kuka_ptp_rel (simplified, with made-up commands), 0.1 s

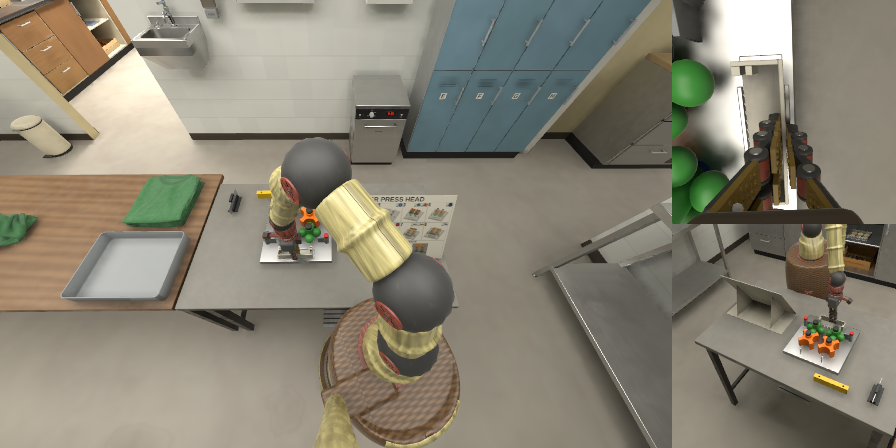R joints -21 16 42 96 1 26 131, 494 176 856, 0 0 -100, -94 35 0, 3. Torso joints 260. Base. Camera 42 168 1738, 51 -21 -84, -37 -93 0

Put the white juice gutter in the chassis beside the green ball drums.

GRIP(14.2)
